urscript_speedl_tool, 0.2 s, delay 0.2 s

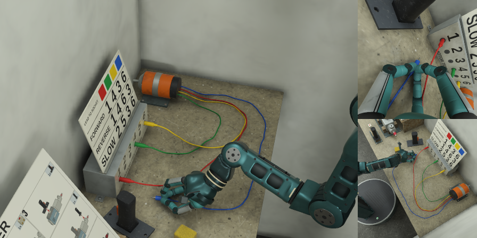R -24 1224 989, -79 56 24, -2 -42 91, 0, tips 0 -10 150, 0 0 145, -10 6 150. Camera 2063, 1 69 73, 100 -1 0

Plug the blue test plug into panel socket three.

speedl(in_tool([0.000, 0.000, 0.000, 0.00, 0.00, 0.00]), a=5)
rq_move(214)
set_thumb([0.000, 0.000, 0.000])
set_index([0.000, 0.000, 0.000])
set_middle([0.000, 0.000, 0.000])
